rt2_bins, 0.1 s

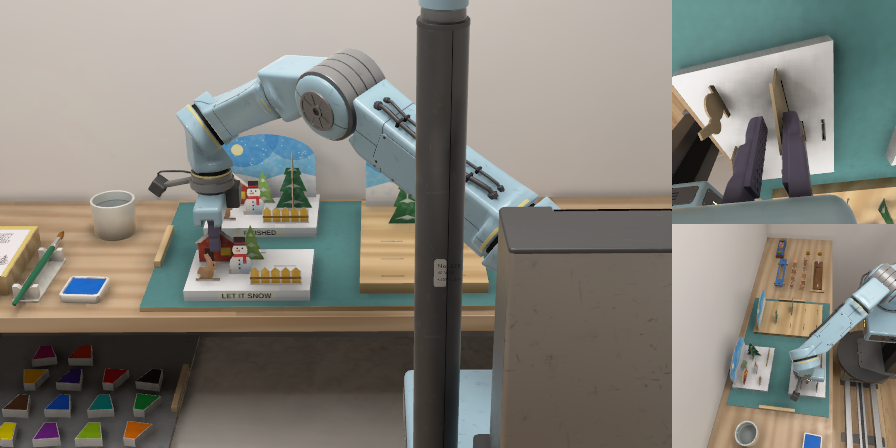R 479 508 71, 0 0 -100, 100 1 0, 15. Camera -1137 251 846, 91 4 -42, 3 -100 -2

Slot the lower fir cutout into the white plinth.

0 129 128 130 128 128 128 202
